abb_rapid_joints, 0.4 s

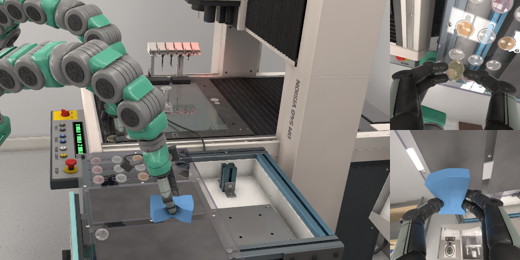R joints 1 19 15 4 -7 30 -124, 781 -504 128, 30 3 -95, -8 100 0, 29, tips 0 -27 146, 12 20 148, -12 18 147. L joints -11 12 -15 15 23 27 142, 591 -91 75, 0 1 -100, 46 -89 -1, 25, tips 0 23 130, 12 -19 130, -12 -19 130. Camera 787 -1480 754, 3 91 -41, 100 -1 7
T_ROB_R: MoveAbsJ [1.1,18.6,15.0,4.1,-6.6,29.7,-124.4], vmax, fine, tool0;
T_ROB_R: g_MoveTo 29.3;
T_ROB_R: Set_thumb [0.0,-27.3,146.3];
T_ROB_R: Set_index [11.5,19.8,147.5];
T_ROB_R: Set_middle [-11.5,18.5,147.1];
T_ROB_L: MoveAbsJ [-10.5,11.8,-14.5,15.2,23.1,27.0,142.0], vmax, fine, tool0;
T_ROB_L: g_MoveTo 24.7;
T_ROB_L: Set_thumb [0.0,22.8,129.7];
T_ROB_L: Set_index [11.5,-19.1,130.4];
T_ROB_L: Set_middle [-11.5,-18.8,130.3];

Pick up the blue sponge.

T_ROB_R: MoveAbsJ [1.1,18.6,15.0,4.2,-6.7,29.6,-124.3], vmax, fine, tool0;
T_ROB_R: g_MoveTo 13.9;
T_ROB_R: Set_thumb [0.0,-15.3,142.9];
T_ROB_R: Set_index [11.5,10.2,144.5];
T_ROB_R: Set_middle [-11.5,9.9,144.1];
T_ROB_L: MoveAbsJ [-12.0,15.7,-16.5,9.1,21.5,30.5,147.3], vmax, fine, tool0;
T_ROB_L: g_MoveTo 9.8;
T_ROB_L: Set_thumb [0.0,20.3,128.2];
T_ROB_L: Set_index [11.5,-17.1,130.0];
T_ROB_L: Set_middle [-11.5,-16.2,129.8];
